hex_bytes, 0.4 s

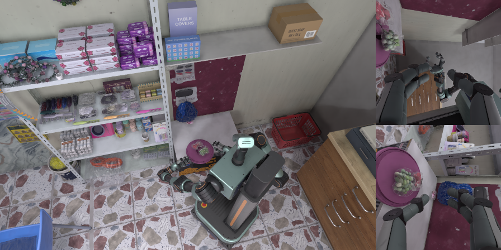R 211 1703 971, -77 33 55, -26 -95 20, 34, tips 0 -26 145, 12 25 146, -12 25 147. L -9 1742 882, 83 -27 49, -24 -96 -14, 34, tips 0 26 146, 12 -25 147, -12 -25 147. Camera 2286, 0 82 57, 100 0 0

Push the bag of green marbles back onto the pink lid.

8197F27DA7DC8167DABBA8008008008008008008008008007FC7F685E8017DD7F5BAA800800800800800800800800800
